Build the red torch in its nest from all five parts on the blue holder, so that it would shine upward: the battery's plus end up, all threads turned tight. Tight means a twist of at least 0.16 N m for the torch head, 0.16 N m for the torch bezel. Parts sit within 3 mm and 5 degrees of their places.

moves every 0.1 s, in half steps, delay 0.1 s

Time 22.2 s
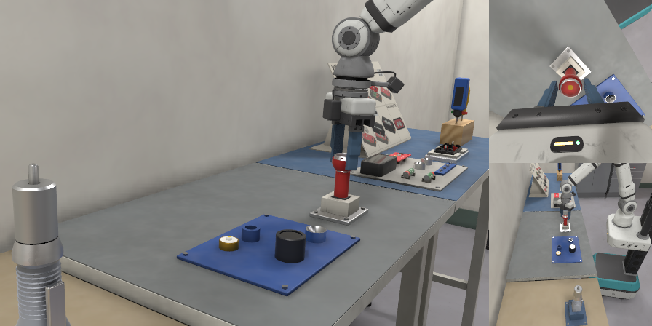C513 R552557486500600500539500408051e616444447

R500500500500386500484
R500498500502428500500
R502498500502472500500
hold
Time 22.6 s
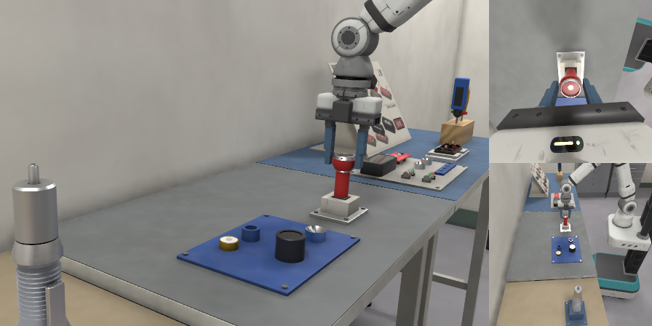C513 R552557486500600500587500451044e616444447

hold
hold
R500500500500508500500
R500500500498546500500
R500500500498586500500
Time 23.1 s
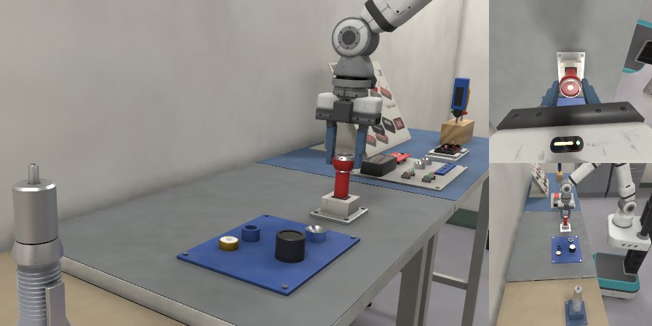C513 R552557486500600500586500450043e616444447

R500500500498606500500
R500500498500610500500
R500502498500612500500
R500502500498612502500
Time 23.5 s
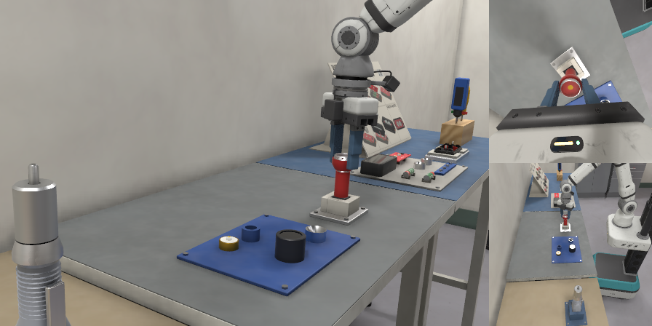C513 R552557486500600500534500406043e616444447

R500502500498612502500
R498502500498610502500
R498502498498610500500
R498502498498612502500
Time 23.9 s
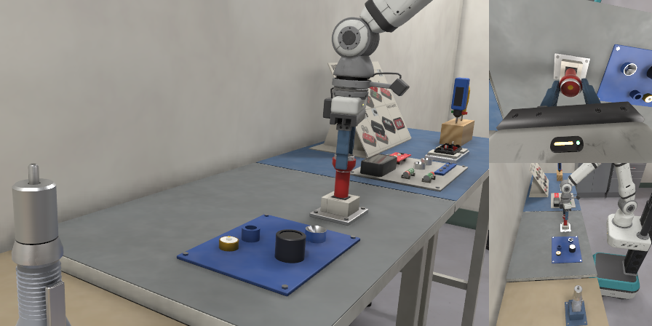C513 R552557486500600501455501411043e616444447

R498502500498612502500
R500502500498612502500
R498502500498610502490
R498502500500610502500
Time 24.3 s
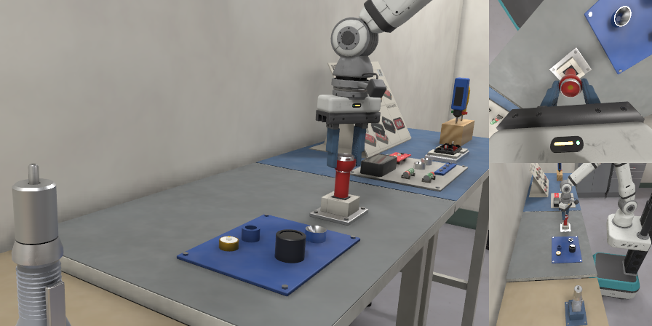C513 R552557486501600500404501471043e616444447

R498502500500612502500
R498502500500612502500
R500502500500612502500
R500502500500610502500
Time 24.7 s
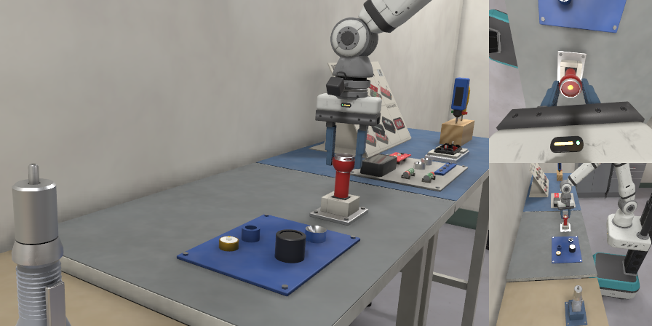C513 R552557486501600500419501558043e616444447

R500502500500610502500
R500502500500612502500
R500502500500612502500
R500502500500604500500
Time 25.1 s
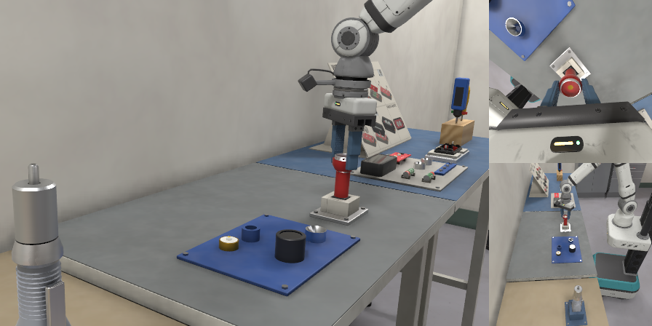C513 R552557486500600500476500597043e616444447

R500502500500566500500
R500502500500526500500
hold
hold
